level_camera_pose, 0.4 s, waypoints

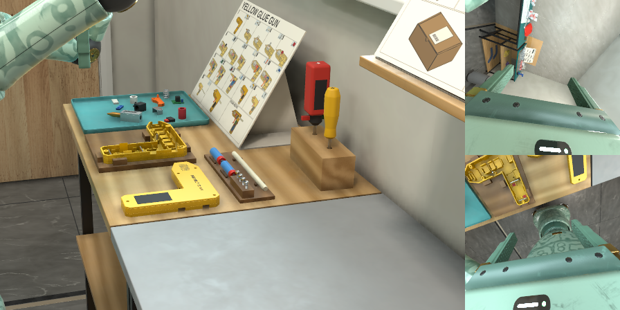R -280 355 1432, 0 100 0, 21 0 -98, 110. L -480 174 1729, -99 7 -13, -5 -99 -12, 110. Base. Camera 616, 1 36 93, 100 -2 0
R430589608500600500521500402110 L380543682401507487495401488110 B500500500

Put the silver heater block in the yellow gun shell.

L410559664429457445566434466110
